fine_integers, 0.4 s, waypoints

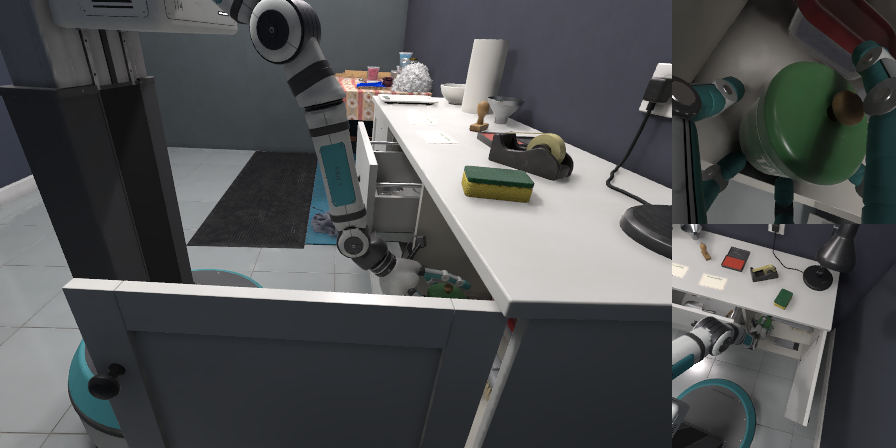R 693 -73 478, 76 3 -65, -16 -96 -23, 94, tips 0 -62 146, 86 -28 147, 35 50 147, -25 35 147, -41 -13 147. Camera 552 -721 1009, -12 88 -46, 99 15 3
69271,-7337,47760,-27072,3702,-12318,9421,0,-6179,14618,8551,-2786,14666,3530,4958,14702,-2502,3455,14714,-4078,-1346,14666

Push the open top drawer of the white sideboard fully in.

68429,-7291,48648,-27075,3700,-12317,9466,0,-6228,14645,8546,-2789,14668,3529,4956,14755,-2504,3406,14741,-4098,-1329,14685
